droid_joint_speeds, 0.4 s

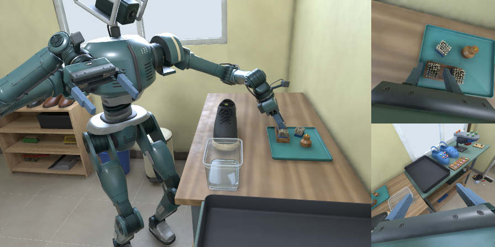R joints 74 66 -43 130 -118 81 47, 484 -245 314, 83 15 -54, 18 -98 0, 110. L joints 42 55 -39 102 -142 92 68, 527 398 46, 39 32 -86, 63 -78 0, 51. Torso joints 322. Base. Camera 1064 -482 517, -72 55 -42, 63 77 -7

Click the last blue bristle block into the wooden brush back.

[0.00, 0.00, 0.00, 0.00, 0.00, 0.00, 0.00, 0.00, 0.03, 0.00, 0.01, 0.01, 0.02, 0.04, -0.01, 0.51, 0.000, 0.000, 0.000, 0.000]
